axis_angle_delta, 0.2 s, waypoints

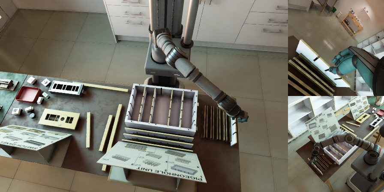R 458 451 111, 0 0 -100, 0 100 0, 15, tips 13 26 105, 17 53 105, 3 53 105. Base. Camera 877 96 1079, -45 -15 -88, -17 98 -8

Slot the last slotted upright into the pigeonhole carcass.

position: -0.6 0.2 -3.3; rotation: 0.87 0.35 -0.35 0.2; gripper: 0.7; thumb: 0.0 0.5 0.0; index: 0.0 -0.4 0.0; middle: 0.0 -0.4 0.0
base: 0.0 0.0 0.1
